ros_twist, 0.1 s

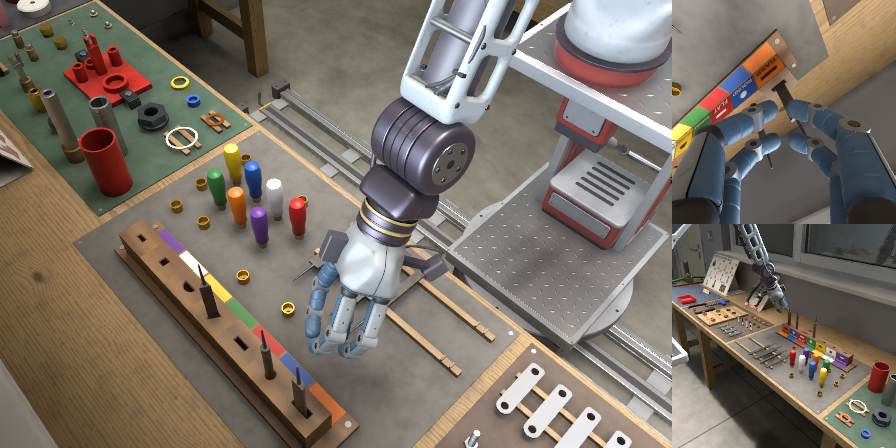R 863 48 171, 52 3 -85, 50 80 33, 7, tips 18 -13 144, 18 11 144, -18 12 144, -18 -12 144. Camera 1086 286 786, -44 -45 -78, -72 69 0

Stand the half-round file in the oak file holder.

twist: {linear: {x: 0.021, y: -0.020, z: 0.058}, angular: {x: 0.52, y: 0.68, z: -0.90}}
gripper: {position: 0.017}
thumb: {thumb_x: 0.000, thumb_y: -0.055, thumb_z: 0.024}
index: {index_x: 0.000, index_y: 0.086, index_z: 0.035}
middle: {middle_x: 0.000, middle_y: 0.082, middle_z: 0.036}
ring: {ring_x: 0.000, ring_y: -0.083, ring_z: 0.036}
